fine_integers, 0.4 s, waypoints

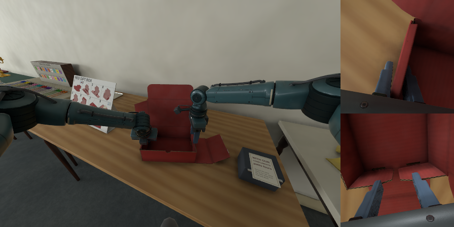R 519 -115 867, 1 0 -100, 100 2 1, 50. L 551 120 808, 46 9 -89, 1 -100 -9, 16. Base. Camera 117 -1 1244, 85 0 -53, -1 -100 0
51927,-11520,86750,21912,22458,167,5023,55132,12047,80824,-29624,259,-7174,1640,0,0,0

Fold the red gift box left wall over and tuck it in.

51948,-11518,86545,21919,22472,121,5038,55240,12279,78974,-29527,211,-7148,1413,-6,4,-2
